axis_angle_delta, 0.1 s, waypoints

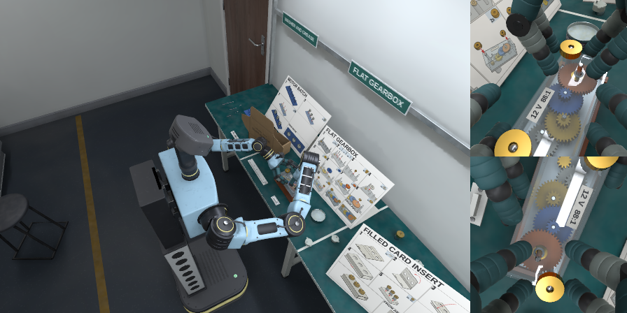R 542 -51 99, -5 13 -99, 93 36 0, 25, tips 19 -21 131, 19 21 131, -19 21 131, -19 -22 131. L 535 18 88, 38 -76 -53, -90 -44 0, 75, tips 19 45 131, 19 -46 131, -19 -40 132, -19 40 132. Base. Camera -24 -658 1259, 24 60 -76, 91 -42 -4

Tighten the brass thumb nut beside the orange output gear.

right position: -1.0 -1.3 0.0; rotation: 0.00 0.00 1.00 59.8; gripper: 2.5; thumb: 0.0 0.0 0.0; index: 0.0 0.0 0.0; middle: 0.0 0.0 0.0; ring: 0.0 0.1 0.0
left position: -0.1 -0.1 0.0; rotation: -0.32 -0.13 -0.94 0.3; gripper: 7.5; thumb: 0.0 0.0 0.0; index: 0.0 0.0 0.0; middle: 0.0 1.4 -0.1; ring: 0.0 -1.5 -0.1
base: 0.0 0.0 0.0
